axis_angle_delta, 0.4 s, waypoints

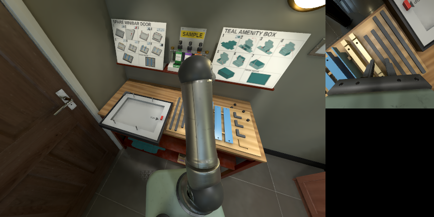R 508 -106 119, -16 22 -96, 80 61 1, 30. Base. Camera 10 145 697, 65 -4 -75, -6 -100 0

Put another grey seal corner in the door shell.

position: -6.9 -13.5 -0.1; rotation: -0.33 -0.29 0.90 18.5
base: 0.0 0.0 0.0
